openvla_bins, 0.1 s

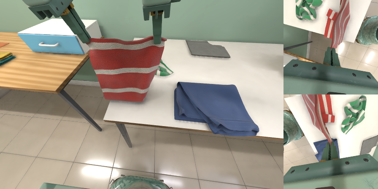R 43 -158 262, 15 42 90, 9 -91 41, 3. L -165 -166 273, 14 43 89, -9 90 -42, 3. Base. Head 6 51. Camera 381, 0 -62 -78

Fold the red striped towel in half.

129 117 131 127 135 125 3 129 118 131 128 127 129 0 128 128 128 128 128
